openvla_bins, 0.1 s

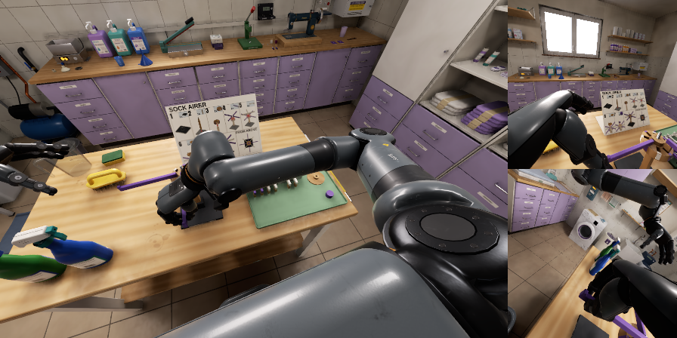R -180 126 463, -4 63 78, -96 20 -20, 5, tips 16 37 124, 24 58 125, 6 58 124, -14 43 56. L -480 -1 432, 63 21 75, 27 84 -47, 96, tips 17 13 122, 29 -106 123, 6 -107 125, -18 -107 121. Base. Head -20 52. Camera 716, 0 -62 -78

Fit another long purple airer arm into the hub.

128 129 128 128 129 127 0 128 128 128 128 128 128 128 128 128 128 128 128 128 128 128 128 128 128 255 128 128 128 128 128 128 128 128 128 128 128 128 128 128 128 128 128
